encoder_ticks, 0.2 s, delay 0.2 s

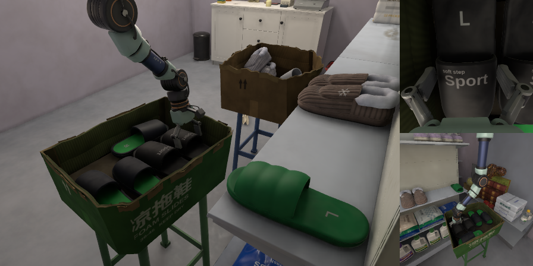R joints -130 -9 54 -20 -46 101, -68 172 728, 18 17 -97, 68 -73 0, 96. Torso joints 508. Base. Camera 811 123 1306, -85 8 -52, 11 99 -2
567,1948,2662,1818,1524,3200,96,508,0,0,2048

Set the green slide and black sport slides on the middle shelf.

569,1949,2661,1818,1525,3198,86,508,0,0,2048
